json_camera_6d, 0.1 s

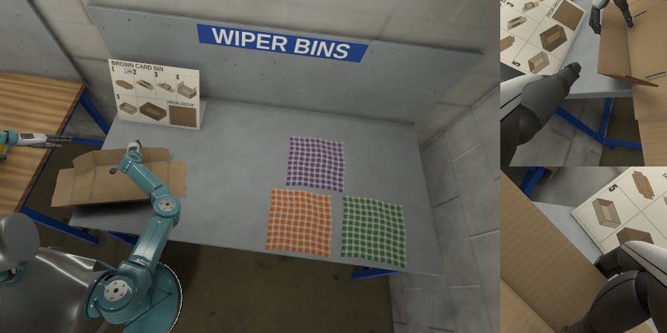R -531 -50 1262, -9 29 95, -20 -94 27, 66, tips 15 5 127, 20 81 126, 5 90 126. L -873 -62 1159, 0 51 86, -80 52 -31, 27, tips 55 -104 74, 26 -141 101, 4 -150 106. Base. Camera 1978, 5 -44 -90
{"right": {"position": [-0.531, -0.050, 1.262], "rotation": [-0.975, 0.169, -0.144, -0.203, -0.942, 0.267], "gripper": 0.066, "thumb": [0.015, 0.005, 0.127], "index": [0.020, 0.081, 0.126], "middle": [0.005, 0.090, 0.126]}, "left": {"position": [-0.873, -0.062, 1.159], "rotation": [0.604, 0.688, -0.403, -0.797, 0.521, -0.305], "gripper": 0.027, "thumb": [0.055, -0.104, 0.074], "index": [0.026, -0.141, 0.101], "middle": [0.004, -0.150, 0.106]}, "base": [0.000, 0.000, 0.000]}

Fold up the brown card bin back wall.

{"right": {"position": [-0.530, -0.043, 1.266], "rotation": [-0.975, 0.170, -0.140, -0.203, -0.942, 0.269], "gripper": 0.064, "thumb": [0.015, 0.005, 0.126], "index": [0.021, 0.080, 0.126], "middle": [0.005, 0.088, 0.126]}, "left": {"position": [-0.873, -0.062, 1.160], "rotation": [0.604, 0.687, -0.403, -0.797, 0.521, -0.306], "gripper": 0.027, "thumb": [0.055, -0.104, 0.075], "index": [0.027, -0.144, 0.097], "middle": [0.004, -0.153, 0.102]}, "base": [0.000, 0.000, 0.000]}
